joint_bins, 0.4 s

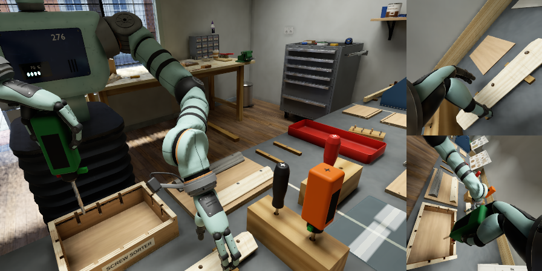R joints 51 28 -23 116 100 -119 50, 431 -50 1080, -4 2 -100, 56 83 -1, 38, tips 13 15 104, 18 64 105, 4 67 106. L joints 53 26 -48 66 46 -70 66, 621 133 860, 0 0 -100, -100 1 0, 73, tips 13 3 104, 18 -82 106, 4 -82 105. Torso joints 310. Base. Camera 876 -52 1251, -74 51 -43, 58 81 -5

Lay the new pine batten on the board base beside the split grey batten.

128 128 128 128 128 128 128 73 128 128 128 128 128 128 128 128 128 126 125 126 121 123 136 126 203 128 124 128 128 131 128 128 132 128 128 128 128 128
